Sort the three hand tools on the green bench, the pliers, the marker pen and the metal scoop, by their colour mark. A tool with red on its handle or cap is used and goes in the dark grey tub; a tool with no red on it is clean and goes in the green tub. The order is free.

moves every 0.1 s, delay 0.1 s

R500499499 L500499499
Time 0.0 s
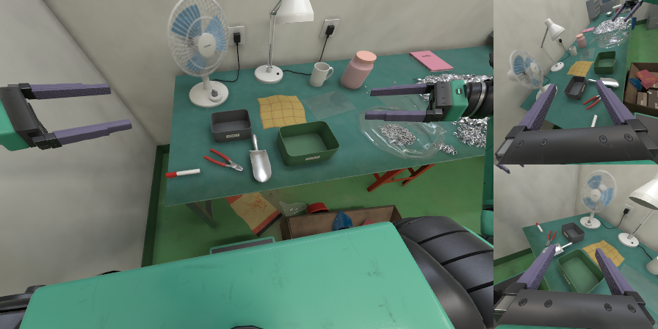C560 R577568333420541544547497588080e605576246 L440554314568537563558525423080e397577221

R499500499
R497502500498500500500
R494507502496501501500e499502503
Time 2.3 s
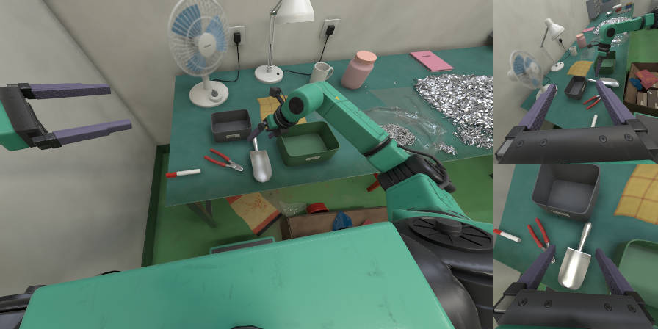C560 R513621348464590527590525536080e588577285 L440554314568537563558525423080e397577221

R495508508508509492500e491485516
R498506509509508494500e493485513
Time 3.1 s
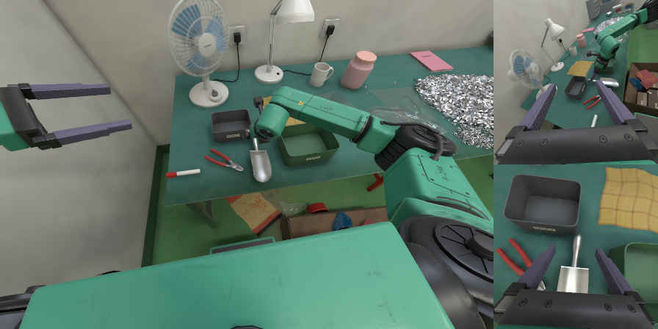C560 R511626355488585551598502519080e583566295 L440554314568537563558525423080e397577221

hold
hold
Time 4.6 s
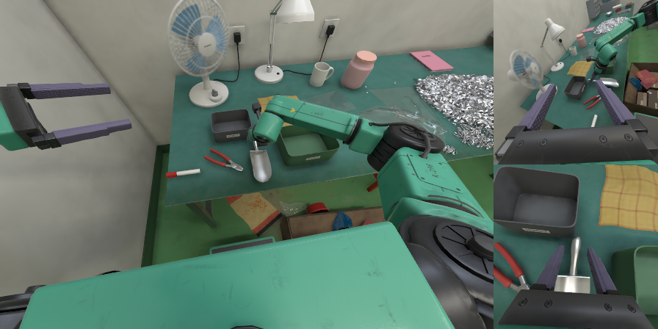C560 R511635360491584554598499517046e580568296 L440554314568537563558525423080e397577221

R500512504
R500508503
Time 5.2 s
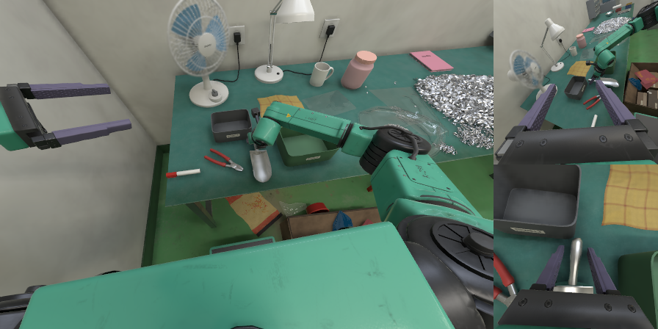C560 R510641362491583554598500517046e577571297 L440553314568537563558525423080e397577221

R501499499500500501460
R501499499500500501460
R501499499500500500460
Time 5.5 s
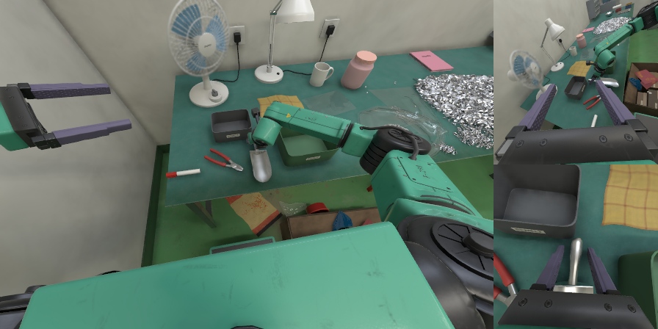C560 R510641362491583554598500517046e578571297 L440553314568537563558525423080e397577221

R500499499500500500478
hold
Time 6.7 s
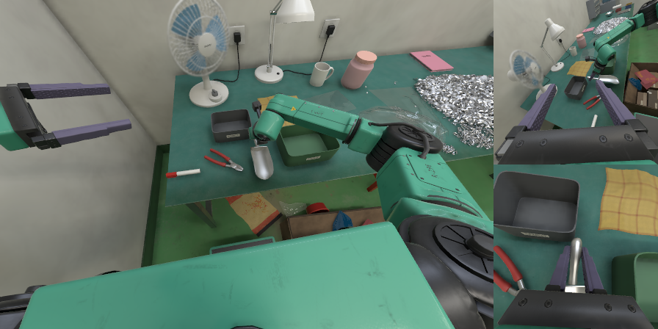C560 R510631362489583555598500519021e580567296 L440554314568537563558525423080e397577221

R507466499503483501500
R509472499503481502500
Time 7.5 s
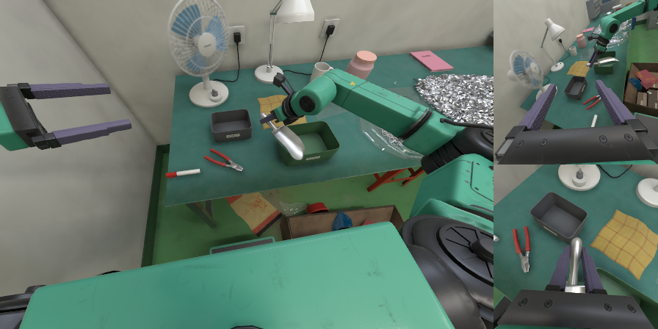C560 R518610361461578549578500562021e598558284 L440553314568537563558525423080e397577221

R522491498502480503500
R523492498502480503500
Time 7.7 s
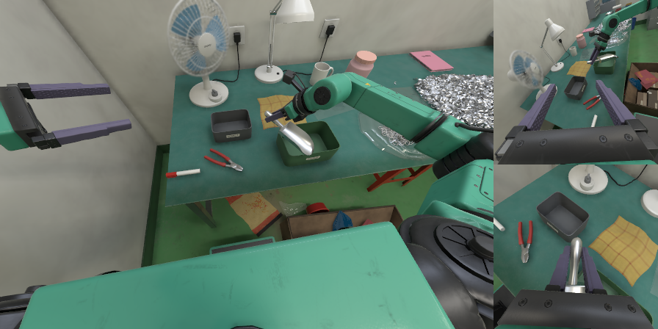C560 R524607361452576543567500575021e600558281 L440553314568537563558525423080e397577221

R523493497502481503500
R524495496502481503500
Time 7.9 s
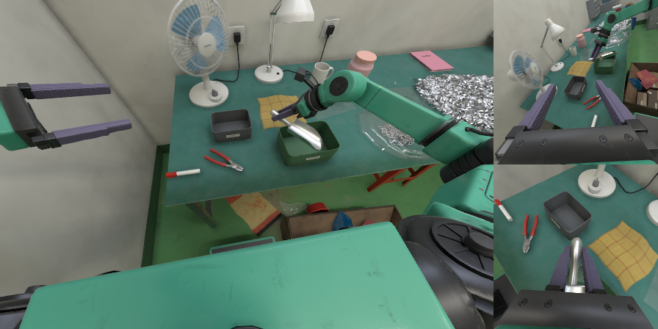C560 R529605361444574537555500584021e602558279 L440553314568537563558525423080e397577221

R525497496502480503500
R521503496501482503500
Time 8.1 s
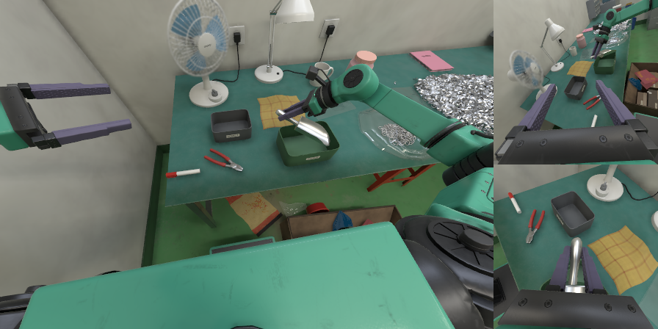C560 R534604360438573529543500590021e602559277 L440553314568537563558525423080e397577221

R515508497501485503500
R508507497501491501500
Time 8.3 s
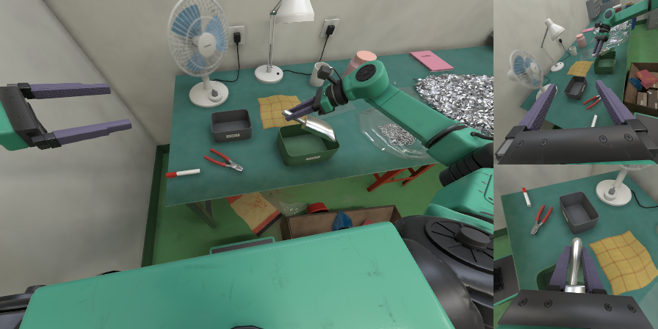C560 R538604360433571523533500594021e601560278 L440553314568537563558525423080e397577221

R503502498
hold
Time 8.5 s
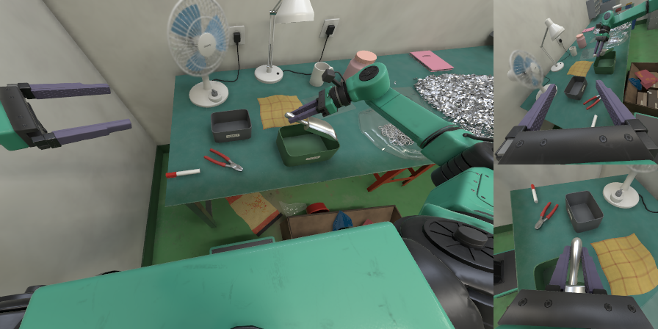C560 R540606359430569516523500597021e600561279 L440553314568537563558525423080e397577220

hold
R500514499499500497500
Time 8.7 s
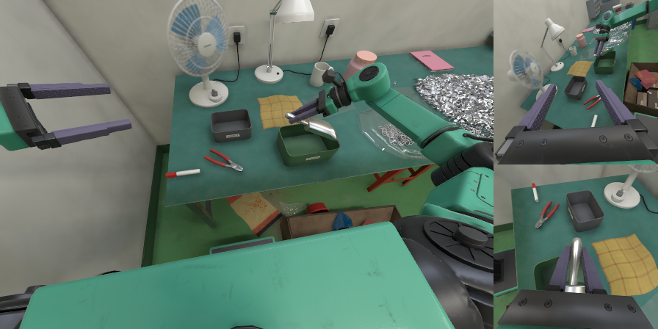C560 R541606359430569516522500597021e600561279 L440553314568537563558525423080e397577221

R501530499499500495500e495505506 L500500499
R500539499499500496500e494508505
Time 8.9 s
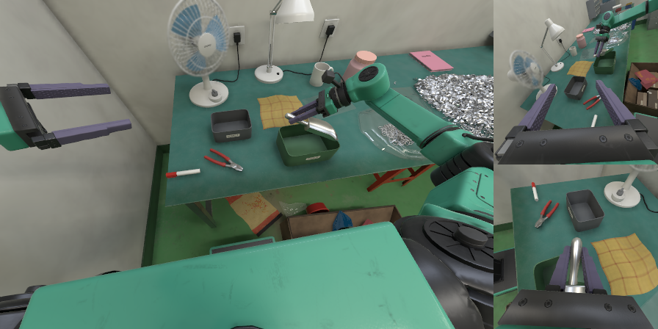C560 R541609359431571516522500597021e600562280 L440553314568537563558525423080e397577221

R501539499e494510503
R500535499
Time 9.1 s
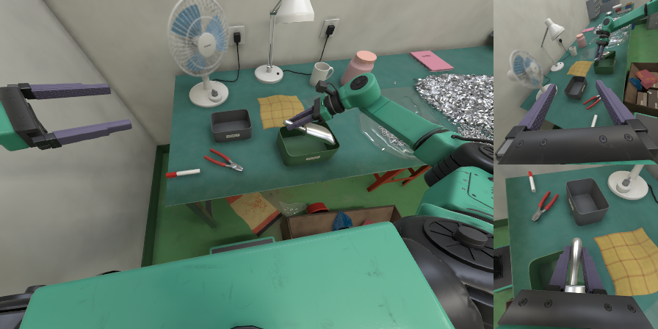C560 R541617359433573515522500598021e599564281 L440554314568537563558525423080e397577221

R501529499
R501522499
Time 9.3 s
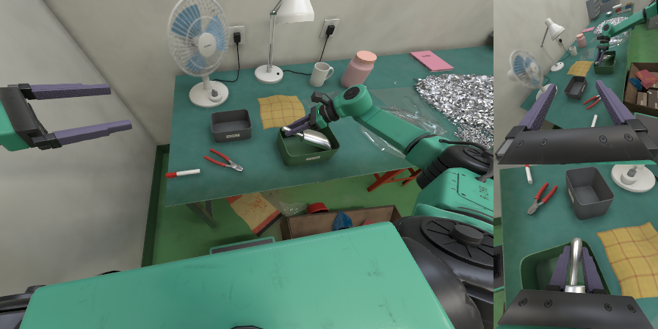C560 R541625359433573515522501598021e597566281 L440554314568537563558525423080e397578220

R500516498
R499507499500501499500
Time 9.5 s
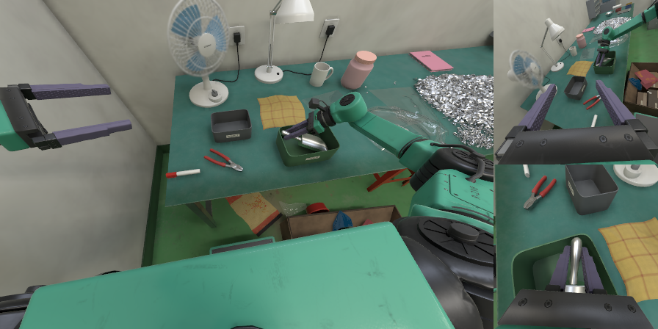C560 R541629359433573515522500598021e596568282 L440554314568537563558525423080e397578221

hold
hold
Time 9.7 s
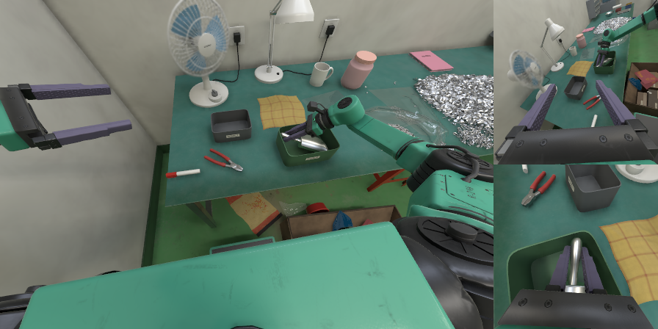C560 R541632359434573515522500597021e596569282 L440554314568537563558525423080e397578221

R500499499
R500499499500500500515
hold
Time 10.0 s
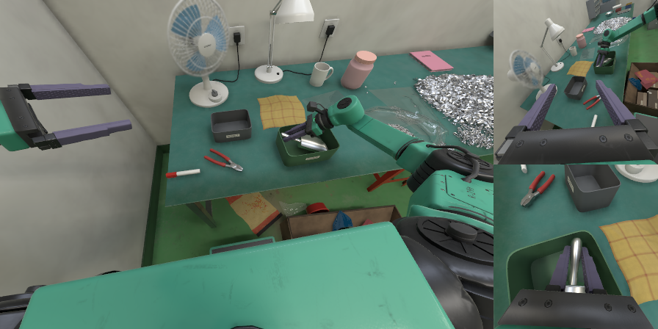C560 R541633359434574515523500597021e596569282 L440554314568537563558525423080e397578221

hold
hold
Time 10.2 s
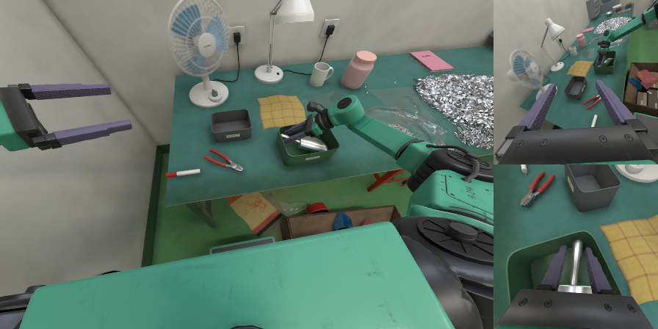C560 R541633359434574515523500597036e596569282 L440554314568537563558525423080e397578221

hold
hold
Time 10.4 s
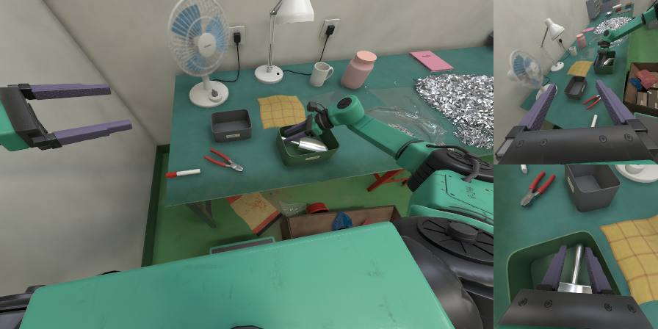C560 R541633359434574515523500597036e596569282 L440554314568537563558525423080e397578221

R499486499
R496473498
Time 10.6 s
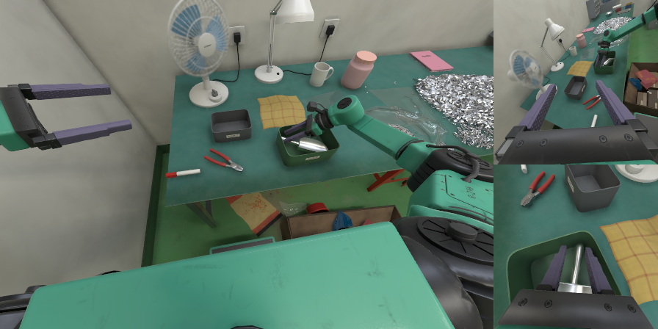C560 R541632359434574515523500597036e596569282 L440554314568537563558525423080e397578221

R485466493501499500500
R471466488500498500500
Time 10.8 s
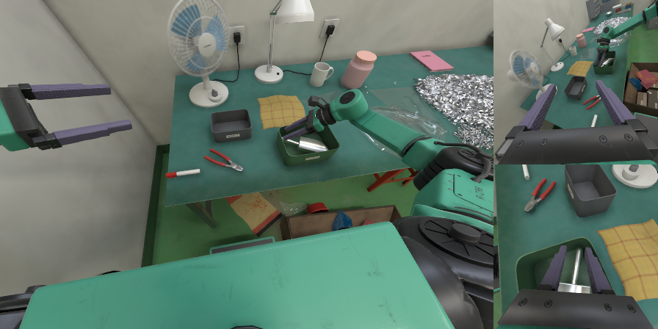C560 R540627359434574516523500597036e597567281 L440554314568537563558525423080e397578220

R459474484500496500500
R452485481500495500500
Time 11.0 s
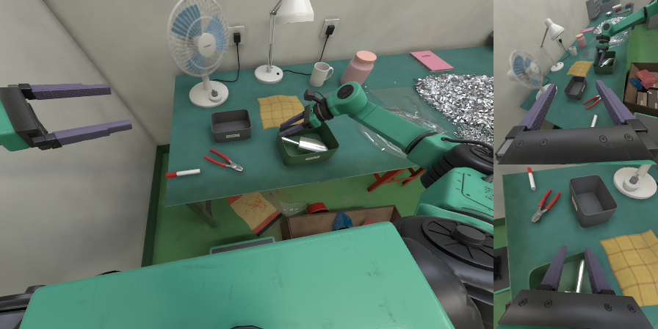C560 R532619356434574515521500598036e598564281 L440554314568537563558525423080e397578221

R448494480500494500500
R448498480500494501507
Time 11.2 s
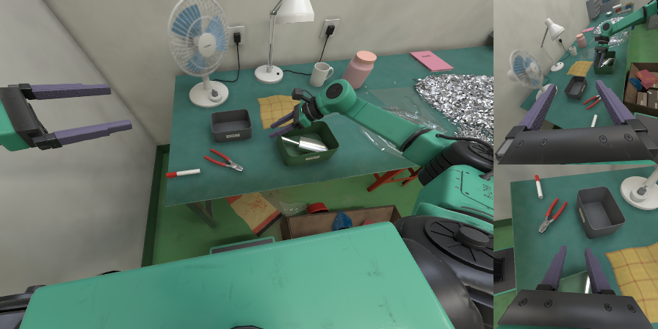C560 R524617353434574513519500598036e598564282 L440554314568537563558525423080e397578221

R449500479500493501500
R449501479500493500500
